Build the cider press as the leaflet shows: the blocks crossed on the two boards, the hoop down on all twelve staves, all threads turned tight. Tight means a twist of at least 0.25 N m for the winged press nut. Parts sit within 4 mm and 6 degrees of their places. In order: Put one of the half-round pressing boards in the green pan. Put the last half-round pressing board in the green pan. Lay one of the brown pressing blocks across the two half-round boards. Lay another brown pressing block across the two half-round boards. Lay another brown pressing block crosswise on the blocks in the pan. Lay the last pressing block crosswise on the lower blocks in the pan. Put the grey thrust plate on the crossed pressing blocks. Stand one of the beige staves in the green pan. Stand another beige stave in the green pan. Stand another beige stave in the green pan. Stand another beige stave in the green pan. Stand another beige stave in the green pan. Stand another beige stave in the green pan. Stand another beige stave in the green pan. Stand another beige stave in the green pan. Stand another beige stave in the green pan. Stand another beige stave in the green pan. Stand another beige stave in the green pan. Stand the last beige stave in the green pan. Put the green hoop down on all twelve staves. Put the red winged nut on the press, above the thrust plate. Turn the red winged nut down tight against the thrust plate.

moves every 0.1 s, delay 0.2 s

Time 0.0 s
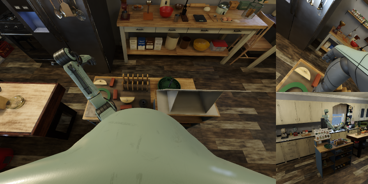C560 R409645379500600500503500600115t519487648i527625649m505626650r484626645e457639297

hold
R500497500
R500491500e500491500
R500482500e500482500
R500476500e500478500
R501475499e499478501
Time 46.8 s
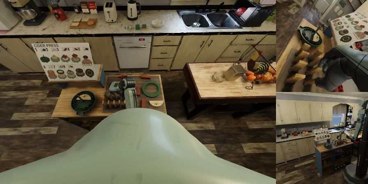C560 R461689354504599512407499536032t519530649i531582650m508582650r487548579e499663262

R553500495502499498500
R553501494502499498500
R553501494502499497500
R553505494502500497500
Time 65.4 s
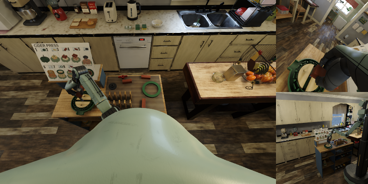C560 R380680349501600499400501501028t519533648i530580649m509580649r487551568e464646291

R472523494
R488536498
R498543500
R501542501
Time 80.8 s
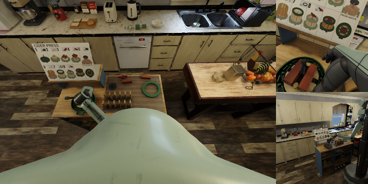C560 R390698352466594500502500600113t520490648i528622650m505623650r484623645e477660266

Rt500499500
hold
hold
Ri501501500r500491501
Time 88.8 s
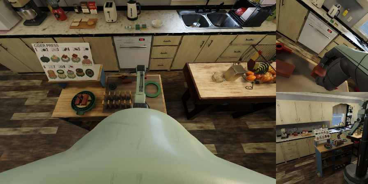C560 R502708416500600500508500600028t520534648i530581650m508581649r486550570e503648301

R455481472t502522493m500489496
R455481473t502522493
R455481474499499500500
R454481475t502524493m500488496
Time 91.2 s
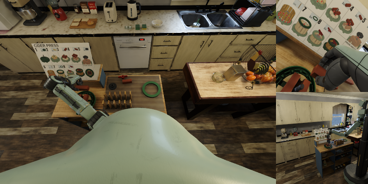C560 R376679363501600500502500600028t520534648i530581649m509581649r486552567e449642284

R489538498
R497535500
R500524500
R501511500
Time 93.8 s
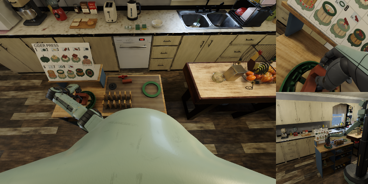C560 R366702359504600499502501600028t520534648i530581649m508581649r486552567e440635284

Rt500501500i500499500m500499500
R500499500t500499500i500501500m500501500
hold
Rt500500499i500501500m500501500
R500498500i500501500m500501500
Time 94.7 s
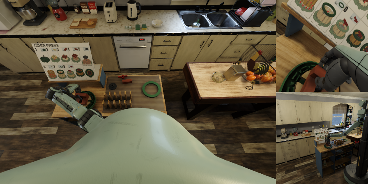C560 R366700359504600499502501600034t520531648i530584650m508584650r486552567e440635284

R523470498500492498500i500499500r500499506
R534487497500488497500i500499500r500499506
R532497497499488497500r500499507
R517499499
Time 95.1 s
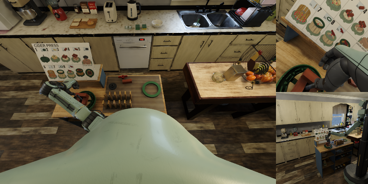C560 R371684359505600500495500600041t520527648i530587650m508586650r486550571e446640282

Ri500501500r500498505
hold
R499500500500500500500
hold
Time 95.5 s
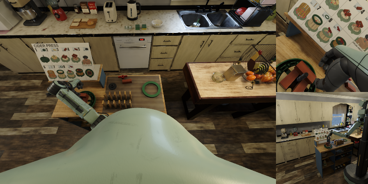C560 R379683358507600500485501599041t520526648i530586650m508586650r487549578e452646280

hold
R501500500
hold
Rt500496502i500505502m500502501r500500501
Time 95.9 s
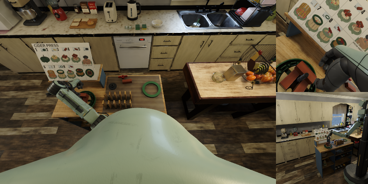C560 R379683358507600500485501599041t520526648i530587650m508586650r487548580e453646280

Rt499485503i500517503m500511502r500499514
Rt500473502i498525502m499525502r499509542
Rt500470499i497531498m497528501r497550563
Rt501474497i497522497m497525499r498568551
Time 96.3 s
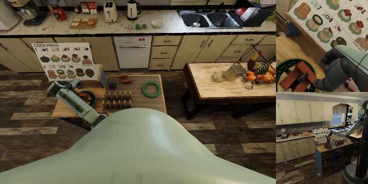C560 R380683358507600500485501599051t519521650i530593652m508589651r487547583e453646280

Rt500485497i498513497m498517498r499562524
Rr500530503
Rr500516498
R502500500t500501500i500499500m500500499
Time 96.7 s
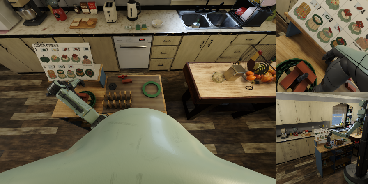C560 R380683358507600500485501599114t520489648i527624649m505621651r484609647e453646280

R512499499500496499500
R524498497500492498500m500499500
R536500497501487498500
R544503498501484498500
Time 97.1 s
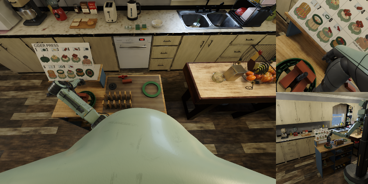C560 R382683358508600501482501598115t520488648i527621650m505624650r484624645e455647279

R547505499501483497500
R545505501501483497500
R544506504501483497500
R543505507501483497500
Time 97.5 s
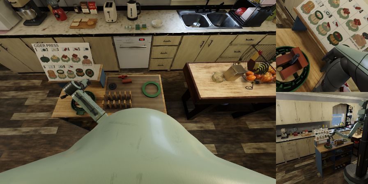C560 R399684357510599505461500592114t520488648i527619651m505624650r484624645e469656274

R541505508501483497500
R540505510502483497500
R540505513502483498500
R538505515502483498500
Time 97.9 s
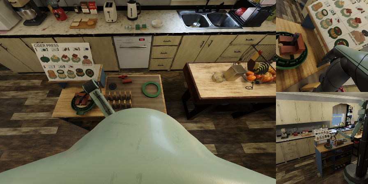C560 R418686360513599510438500578114t520488648i527619651m505624650r484624645e483660270

R537505517502483498500
R536505520502483498500
R535505523503483498500
R533505524503483498500
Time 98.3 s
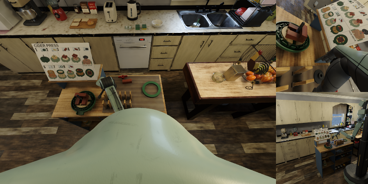C560 R435688366512598517419500559114t520488648i527619651m505624650r484624645e490661270

R532509526502484498500
R531513528503484498500
R529517531503483499500
R528520533503483499500
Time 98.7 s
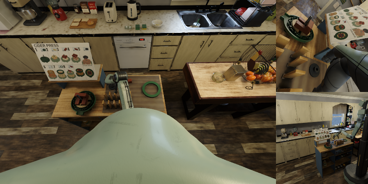C560 R450691377509597523407500536114t520488648i527619651m505624650r484624645e494659278

R526521533503484499500
R523520531503485500500
R520517529503487500500
R516515526503490499500
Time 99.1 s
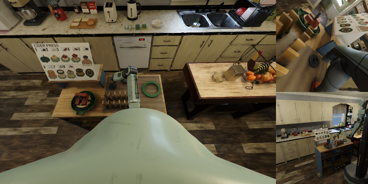C560 R462700391503596529401500511114t520488648i527619651m505624650r484624645e498654291

R513514524502491499500
R511513522502491500500
R510515519502493500500
R508516514501495500500
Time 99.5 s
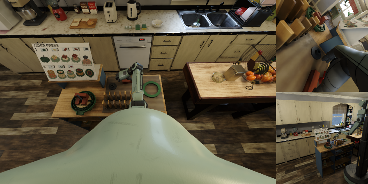C560 R469707404498595532400500493114t520488648i527619651m505624650r484624645e501645306

R504510507501497500500
R501502502
hold
hold
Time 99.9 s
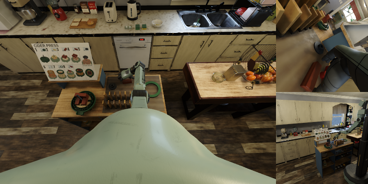C560 R472713410495594534401500485114t520488648i527619651m505624650r484624645e503636317

hold
hold
hold
R499500500
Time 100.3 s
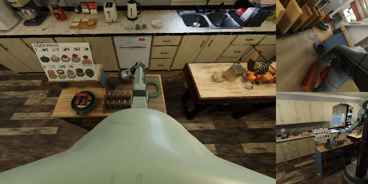C560 R472713410495594534401500485114t520488648i527619651m505624650r484624645e503636317

hold
hold
hold
R500509500t500503501i500503499m500498500r500498500
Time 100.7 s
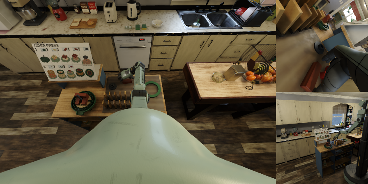C560 R472713410495594534401500485114t520488648i527619651m505624650r484624645e503636317

R500517500
R500519500t500502501m500498500
R501517500
R501510500
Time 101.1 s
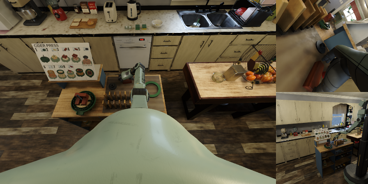C560 R472718410495594534401500485111t520490648i527619651m505622650r484623645e503634318

hold
Ri501504499
hold
Rt500501500m500498500r500498500
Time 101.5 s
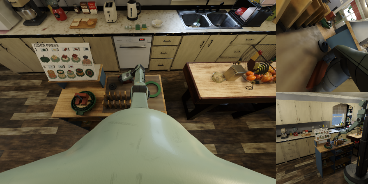C560 R472721410495594534401500485111t520490649i527619651m505622650r484623645e503631321

Rt500505500i500497499m500495500r500495500
R499501500t500505500i500493500m500492500r500494500
Rt500505500i500490500m500495500r500494500
R500500500t500505500i500497500m500495500r500494500
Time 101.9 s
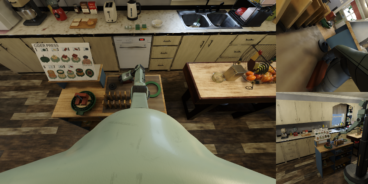C560 R472721410495594534401500485106t520493649i527619650m505619650r484619645e503631321

Rt500505500i500497500m500497500
Rt500515502i500494501m500496500r500495500
Rt500529501i499484501m500492500
Rt501536500i499480501m500489500
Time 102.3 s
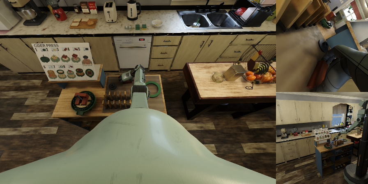C560 R472721410495594534401500485097t520498649i527614650m505614650r484613645e503631321

Rt501532500
Ri500479501m500488500r499498500
Rt501530500i500480501
R500499500
R498492498
R496484495
R494482492
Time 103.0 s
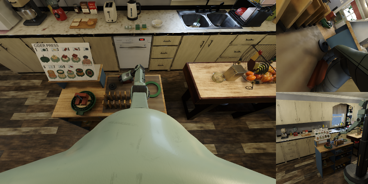C560 R472721410495594534401500485094t520501649i527613650m505614650r483608645e503631321

R490482488
R486484483499501500500
R484485480t501529500i499481501
R481483478500501500500
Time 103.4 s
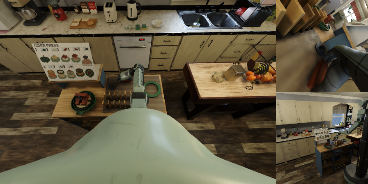C560 R469714407495594534401500485094t520501649i527613650m505614650r483608645e502640313

R477480474500502500500
R473478471
R470476469500501500500i500481501m500489500
R468474469500502501500
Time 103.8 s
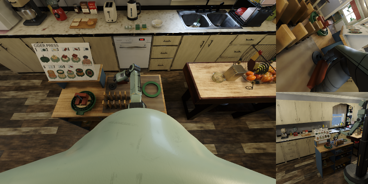C560 R461706397496594534401500487094t520500649i527613650m505614650r483608645e498649300

R467474469t500528500
R465475470499502500500
R464476471
R463478471500501500500
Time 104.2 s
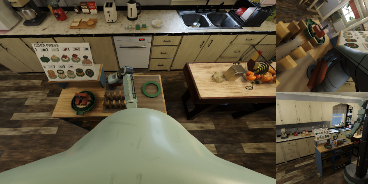C560 R448695383497594535401500490094t520500649i527613650m505614650r483608645e494655288

R461484471500502501500
R458490471500502501500
R457493471499502500500
R456492472500502500500
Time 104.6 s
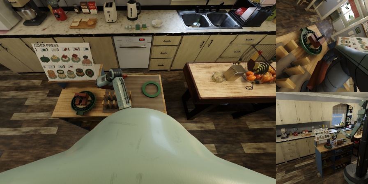C560 R431686370498594535400500493094t520500649i527613650m505614650r483608645e489658281

R455493474500502501500
R454493476
R453493477500501501500
R453493478500502501500
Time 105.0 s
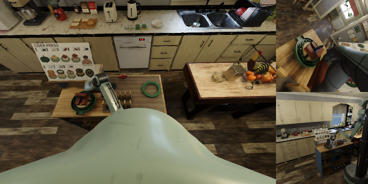C560 R412683358500594535400501497094t520500649i527613650m505614650r483608645e483659276

R452494479500502501500
R452498481500502501500
R453504483500502500500
R459514486
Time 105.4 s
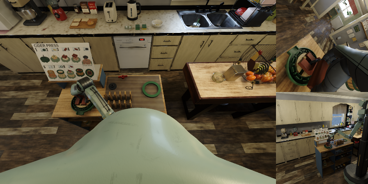C560 R391680348500594534400501500094t520500649i527613650m505614650r483608645e475657275

R473529491
R488539496500500501500
R497536499
R500526500
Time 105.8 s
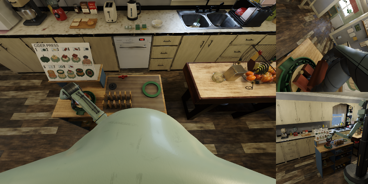C560 R374687342502594534400502502094t520500649i527613650m505614650r483608645e467654274

R501513500
hold
hold
hold
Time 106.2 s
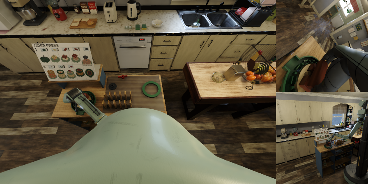C560 R372698342501594534400501502094t520500649i527613650m505614650r483608645e468655273

hold
hold
hold
R500500503499501500500
R500500506
